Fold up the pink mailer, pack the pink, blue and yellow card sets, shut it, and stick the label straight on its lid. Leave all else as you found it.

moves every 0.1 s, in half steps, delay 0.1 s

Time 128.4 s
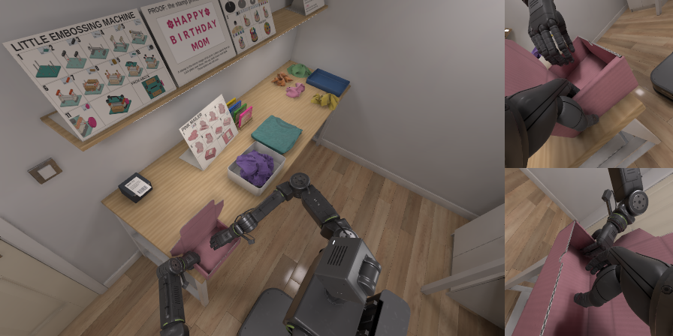C550 R494770355477596515419490442046t512510605i517569606m503569605r490569602l477571592e580713408 L467785335501600502439502421007t513471604i517452606m503451605r489452603l476453592e479726251

R473462415524474530500 Lt500498499i500501499
R468466411521476529500
R460478407517480522500 Lt500498500m500500501l500501499
R446494404512486514500e420514440 Lt500496500m500501500
R439510404506492508500e418520430 Lt500494499i500503500l499501500
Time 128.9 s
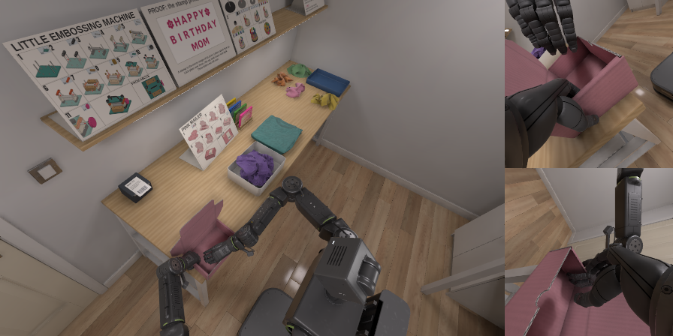C550 R487763338454586524435486426046t512510605i517569606m503569605r490569602l477571592e569715402 L467785335501600502439502421008t513471604i517451605m503451605r489452603l477453592e479726251

R439522411e425526427 Lt500495498l499500500
R453532433e445530438 Lt500497499i500502500
R475538462 Lt500498499i500501499l501501500
R493538486
R502536499 Lt500498500
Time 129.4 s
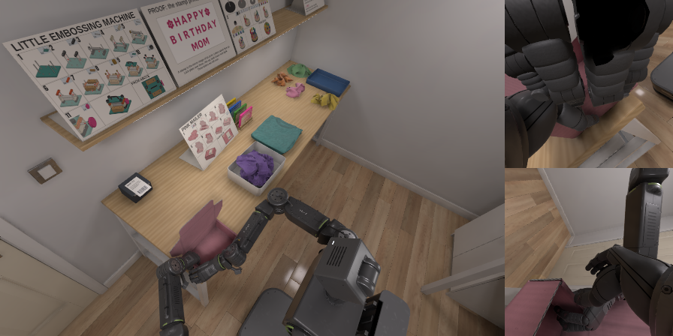C550 R475767321451583525438486423046t512510605i517569606m503569605r490569602l477571592e555720388 L467785335501600502439502421007t513471604i517452606m503452605r489452603l476453592e479727251

R503526501 Lt500498500r500501499l500501500
Rt503500500 Lt500498500
R500512500t505501500
Lt500498499m500499500l500501499
hold
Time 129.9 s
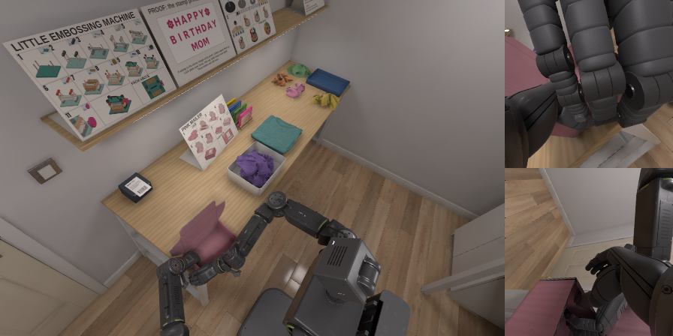C550 R475773321450583525438486423048t512509604i517569606m503569605r490569602l477571592e555724387 L467785335501600502439502421008t513473605i517452605m503452605r489453602l477454592e479727251

Rt502502500
R503498501
Rt502503500 Lt500496499m500501500
Lt500494499i500501500
hold
Rt500503500 L504498499
Lt500496499
L504498499
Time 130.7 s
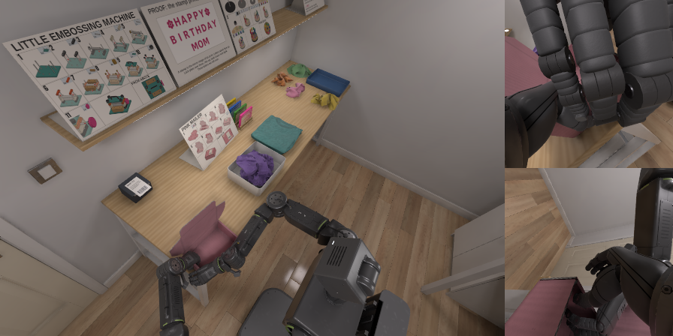C550 R475773321450583525438486423047t514509604i517569606m503569605r490569602l477571592e555724387 L467785335501600502439502421008t512473605i517453605m503452605r489453602l476454592e479727251

Lt501497499
hold
Rt500503500
R503496501 Li500499500m500499500
R503484501t499502500
R503472501 Lt500497499
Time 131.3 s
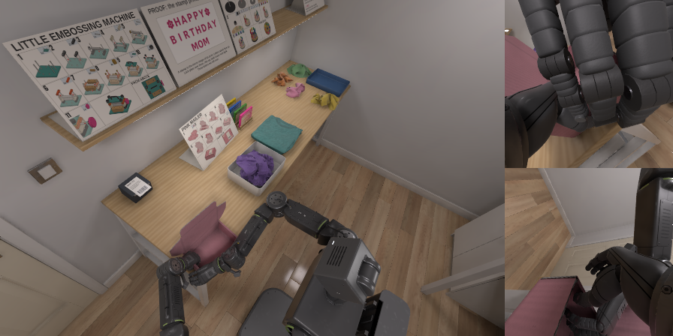C550 R475773321450583525438486423046t514511604i517569606m503569605r490569602l477571592e555724387 L467785335501600502439502421009t512474605i517453605m503452605r489453602l476454592e479726251

R498468497t499502500
R492472491t499501500 Lt501495499i500501500m500501500
Rt500499500 Lt501494499i500502500
R497490495t500498500 Lt500494498i500503499
Lt500495499
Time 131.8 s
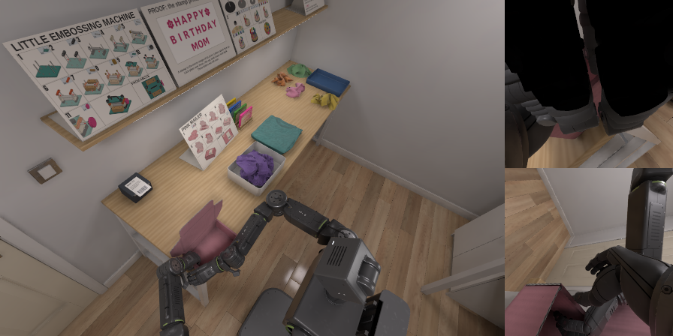C550 R474767320450583525438486423045t512512604i517569606m503569605r490569602l477571592e553721387 L467785335501600502439502421008t513472604i517452605m503452605r489453602l476454591e479727251

Lt500497499i500502499
Li500501500l501500500
R503502501 Lt500498500
R503510501 Li500501500
R503520501 Lt500498500
R503526501
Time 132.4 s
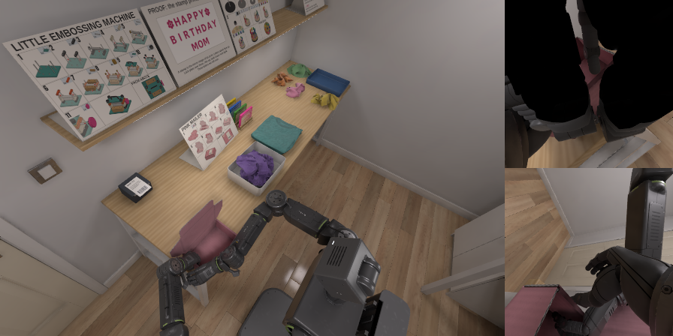C550 R474767320450583525438486423046t512510604i517569606m503569605r490569602l477571592e553721387 L467785335501600502439502421008t513472605i518452605m503452605r489453602l477454592e479727251

R503526501
R501524502
Rt505499501 L501500502l500499500
Rt509498501
Rt511497501
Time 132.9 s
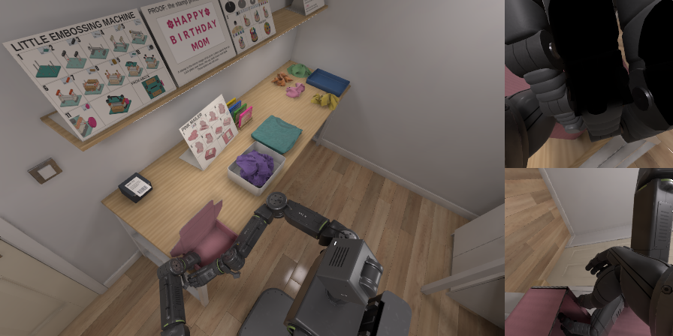C550 R475770319450583526438486423045t505512603i517569606m503569605r490569602l477571592e553723386 L467785335501600502439502421008t512472605i518452605m503452605r489453602l477454592e480727251

Rt513497502
Rt514497502 Lt501498499m500499500
Rt516496502
Rt517496501 Lt501499500
Rt518496501 Lt500499500i500501500m500501500
Rt519495501 L500498500500498500500t499500500i500499500m500501500r500499500
Rt520495501 Lt500501500i500498500m500499500r500498500l500498500
R502510506t521495501 Lt500502500i500497500m500497500r500497500l500497500
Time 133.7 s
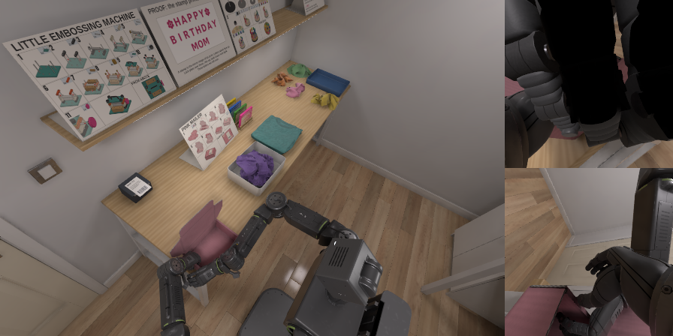C550 R474770319450583526438487423044t507512604i517569606m503569605r490569602l477571592e553723386 L467785335501600502439502421009t512473605i518452606m503452605r489453602l477453592e479727251

R511478517t522495501 L500500500500498500500t500503500i500497500m500497500r500497500l500497500
R525444531t522494500e523456538 L500500500t500505500i500494500m500494500r500493500l500492500
R548434555t517493500 Lt500505500i500493500m500493500r500492500l499491500
R569442572t500498500 Ll500493500
R583464586t490502500 Lt501501500l500496500
